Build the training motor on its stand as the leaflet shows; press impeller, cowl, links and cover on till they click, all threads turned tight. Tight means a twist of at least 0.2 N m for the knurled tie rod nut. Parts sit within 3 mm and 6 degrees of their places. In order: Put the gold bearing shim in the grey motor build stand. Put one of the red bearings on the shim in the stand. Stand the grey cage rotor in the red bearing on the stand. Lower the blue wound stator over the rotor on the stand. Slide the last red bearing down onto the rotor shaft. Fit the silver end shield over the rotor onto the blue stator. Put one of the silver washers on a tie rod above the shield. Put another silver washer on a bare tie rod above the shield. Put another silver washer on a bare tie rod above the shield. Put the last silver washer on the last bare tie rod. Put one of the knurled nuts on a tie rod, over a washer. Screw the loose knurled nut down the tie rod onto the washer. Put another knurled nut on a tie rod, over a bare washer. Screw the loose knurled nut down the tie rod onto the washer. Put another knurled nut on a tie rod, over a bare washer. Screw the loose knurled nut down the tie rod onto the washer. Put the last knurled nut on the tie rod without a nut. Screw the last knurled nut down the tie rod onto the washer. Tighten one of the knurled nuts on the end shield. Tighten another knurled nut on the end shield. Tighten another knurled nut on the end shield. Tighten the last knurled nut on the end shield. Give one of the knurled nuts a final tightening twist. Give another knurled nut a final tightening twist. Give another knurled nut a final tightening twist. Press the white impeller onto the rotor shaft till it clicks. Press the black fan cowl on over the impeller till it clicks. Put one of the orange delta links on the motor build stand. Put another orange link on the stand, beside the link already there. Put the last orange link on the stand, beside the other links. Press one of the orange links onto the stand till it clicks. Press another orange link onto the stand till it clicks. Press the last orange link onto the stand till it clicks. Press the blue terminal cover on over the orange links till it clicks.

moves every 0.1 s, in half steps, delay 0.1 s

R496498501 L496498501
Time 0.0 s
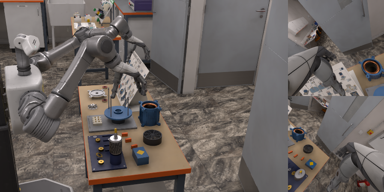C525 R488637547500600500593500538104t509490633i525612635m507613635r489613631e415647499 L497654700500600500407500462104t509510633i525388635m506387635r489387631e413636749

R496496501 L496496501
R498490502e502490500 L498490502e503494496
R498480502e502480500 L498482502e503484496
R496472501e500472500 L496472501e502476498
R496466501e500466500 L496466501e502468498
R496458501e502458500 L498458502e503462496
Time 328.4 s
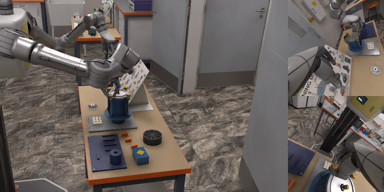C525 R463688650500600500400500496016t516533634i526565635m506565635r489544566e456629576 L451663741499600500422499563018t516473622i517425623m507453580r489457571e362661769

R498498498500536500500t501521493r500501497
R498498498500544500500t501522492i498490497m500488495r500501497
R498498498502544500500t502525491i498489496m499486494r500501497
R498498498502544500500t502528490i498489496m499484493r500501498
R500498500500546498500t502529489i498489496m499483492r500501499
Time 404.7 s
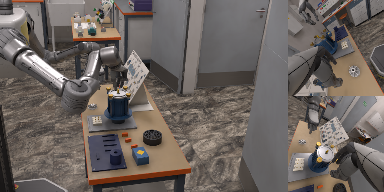C525 R474670636500600501541499591028t515529634i526573635m507573635r489543571e439635531 L434707716500600500454500589033t513483634i516416636m507453580r489457571e344678756

R541476405500504500500 L470578461500518500500t501497500e482522471
R541476406 L480568471500514500500i500504500m500500499
R538478410 L489556485t500501500i500501500m499500500
R533480421498502500500 L495538497500502500500t500499500i500499500
R525484440498504500500 L496518499
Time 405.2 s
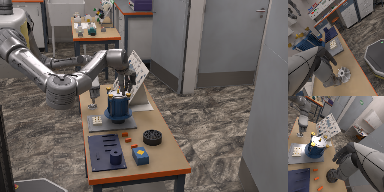C525 R485664611500600501542499591028t515529634i526573635m507573635r489543571e430622514 L429726709500600500465500594029t513481634i516420636m507453580r489457571e338684749

R514490462 Lt500499500
R503494484
hold
R498498502
hold
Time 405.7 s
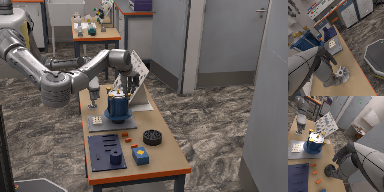C525 R488663604500600500544500590028t515529634i526573635m507573635r489543571e427618510 L429727709500600500466500594029t514480634i517418636m506453580r489457571e338684749

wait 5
R498498502 L499498504
R497498503
hold
hold
hold
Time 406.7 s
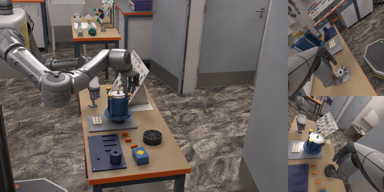C525 R488663605500600500544500590028t515529634i526573635m507573635r489543571e427618510 L429727709500600500466500594029t514480634i517418636m506453580r489457571e338684749

L498516500
L498532500
L498536500
L498532502
L498520502
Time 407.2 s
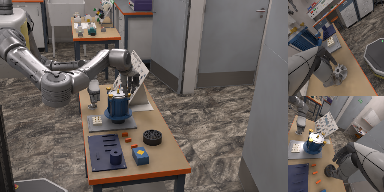C525 R488663605500600500544500590028t515529634i526573635m507573635r489543571e427618510 L429733709500600500466500594029t514480634i517418636m506453580r489457571e338685748

hold
hold
Lt500499500i500502500
Lt501495500i500506500
Lt501492500i499509500
Lt502490500i500510500
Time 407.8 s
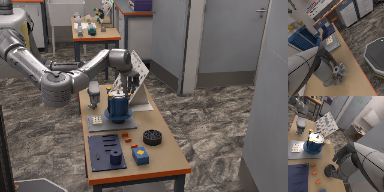C525 R488663605500600500544500590028t515529634i526573635m507573635r489543571e427618510 L429735709500600500466500594024t514477634i517422636m506453580r489457571e337685747

Lt502491500i500506499
Lt500499500
Lt500497499i501507498m500500497r500500497
Lt500494498i501510498
Lt501491498i501510498m501500497r500500497
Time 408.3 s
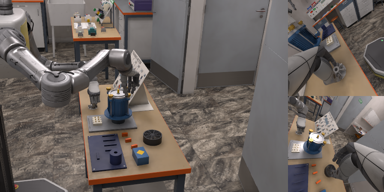C525 R488663605500600500544500590028t515529634i526573635m507573635r489543571e427618510 L429735709500600500466500594014t515471634i517429635m506453578r489457570e337685747

Lt501491498i501510498m501500497r500500497
Lt500490498i501510498m500500497r500500497
Lt500490498m500500497r500500497
Lt501489497i501510497m500500497r500499497
L498496500t501489497i501511497m500500497r500499497
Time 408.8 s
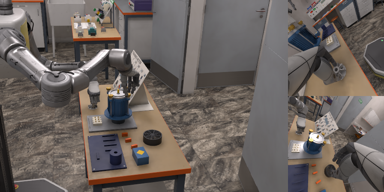C525 R488663605500600500544500590028t515529634i526573635m507573635r489543571e427618510 L429735709500600500466500594012t515470634i517432635m507453574r489457565e337685747

L498484500t501489497m500500497r500499497
L498470500t501489498m500500497
L503452495e514498503
L511436486t501489498m500499498r500499499
L522422474t501488497
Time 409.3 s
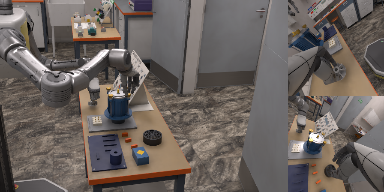C525 R488663605500600500544500590028t515529634i526573635m507573635r489543571e427618510 L429727708500600500466500594011t515470634i516432635m507453569r489455561e338685748

L531414468500502500500
L534410464
L534408464e572488497
L532410464e575488494
L533410462t501489497i502512497r500499499e579482493
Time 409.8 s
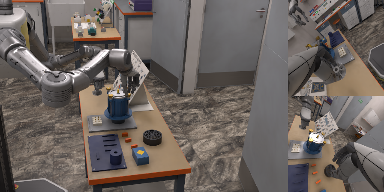C525 R488663605500600500544500590028t515529634i526573635m507573635r489543571e427618510 L438704699500600500466500594012t515470634i516432635m507452568r489454561e353682749

L535408461500502500500t501489497e586478492
L537410461t501489497
L543420454t501488497
L551430445
L558446439498502500500
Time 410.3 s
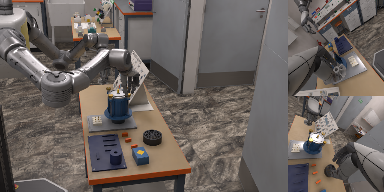C525 R488663605500600500544500590028t515529634i526573635m507573635r489543571e427618510 L449681688500600501467499594012t515470634i517432635m507452568r489453560e375676747

L564460432e585474449
L564478430e576478443
L561492433500500498500e563480444
L553504446
L540514457
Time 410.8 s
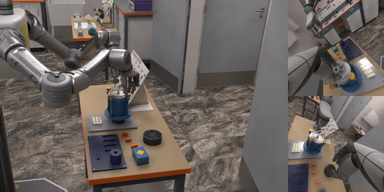C525 R488663605500600500544500590028t515529634i526573635m507573635r489543571e427618510 L467674670499600501468499595012t515470634i517432635m507452568r489453560e397669734

L522528476498500498500
L508534491
L500524500
L498508502
hold
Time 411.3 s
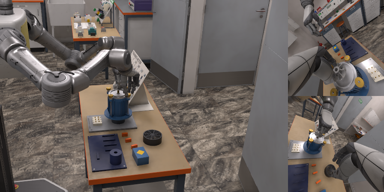C525 R488663605500600500544500590028t515529634i526573635m507573635r489543571e427618510 L472680665500600500468500595012t515470634i517432635m507452568r489453560e400669728

hold
hold
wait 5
L497498503
hold
hold
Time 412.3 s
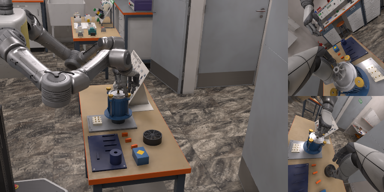C525 R488663605500600500544500590028t515529634i526573635m507573635r489543571e427618510 L472680665500600500468500595012t515470634i517432635m507452568r489453560e399669729

hold
L498500502
L498502502498500500500
L497504503496500499500
L497506503
L497508503
L498508502
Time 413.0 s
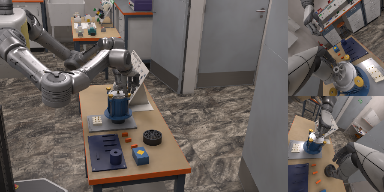C525 R488663605500600500544500590028t515529634i526573635m507573635r489543571e427618510 L472682665500600499468502595012t515470634i517432635m507452568r489453560e398670729

L498510502
L498510502
L496510501
L496508501
L498508502
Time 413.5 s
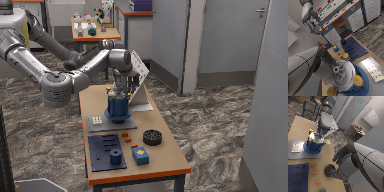C525 R488663605500600500544500590028t515529634i526573635m507573635r489543571e427618510 L472685665501600499468502595012t515470634i517432635m507452568r489453560e397671729

L498510502
L498510502
L496510501
L496506501
hold
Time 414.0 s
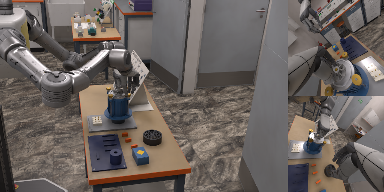C525 R488663605500600500544500590028t515529634i526573635m507573635r489543571e427618510 L472687665501600498468502595011t515470634i517432635m507452568r489453560e396672729

L498498502
hold
hold
hold
hold
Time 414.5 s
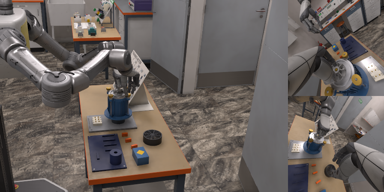C525 R488663605500600500544500590028t515529634i526573635m507573635r489543571e427618510 L472687665500600499468502595011t515470634i517432635m507452568r489453560e396672729

hold
Lt501486497i502514496
Lt501485496
L498500502t501485496
L498504502t501486497
L498508502t501487497i502513496
L498512502t501488497i502512496
L498516502t501489497i502511497
L498520502500500502500t501489497
L498522502t501486496i502513496
